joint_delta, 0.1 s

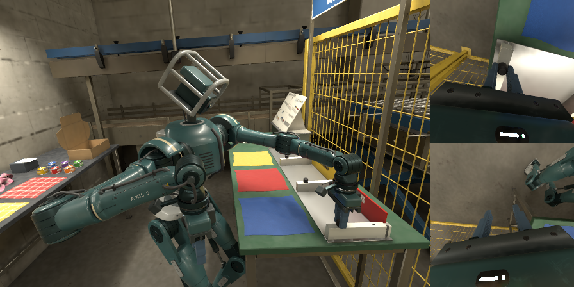R joints 93 91 -74 128 102 -105 -9, 299 -373 156, -1 0 -100, -75 66 1, 46. L joints 84 1 -78 46 77 -95 74, 589 23 61, 0 1 -100, -50 86 1, 20. Torso joints 358. Base. Camera 579 -705 559, -51 81 -30, 86 51 -7

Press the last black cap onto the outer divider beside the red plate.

R500499500500500500500500 L497499499497499501498480 B500500500
